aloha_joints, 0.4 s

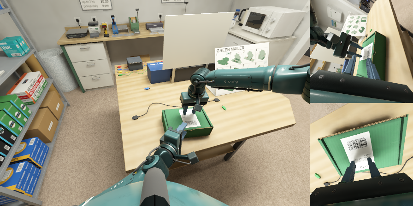R joints 93 29 -115 79 -87 63 -137, 553 -169 94, 11 1 -99, -11 99 0, 36. L joints 11 8 -60 109 -33 -41 146, 423 -115 128, 81 -55 -21, -27 -4 -96, 30. Torso joints 479. Base. Head 0 43. Camera 112 0 563, 73 0 -68, 0 -100 0
[0.189, 0.145, -1.039, 1.903, -0.570, -0.715, 2.553, 0.27, 1.629, 0.510, -2.008, 1.383, -1.517, 1.101, -2.388, 0.33, 0.479, 0.000, 0.000, 0.000, 0.000, 0.749]

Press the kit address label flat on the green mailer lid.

[0.228, 0.406, -0.950, 2.245, -0.135, -0.945, 2.502, 0.73, 1.621, 0.516, -2.047, 1.409, -1.527, 1.057, -2.364, 0.33, 0.479, 0.000, 0.000, 0.000, -0.001, 0.749]
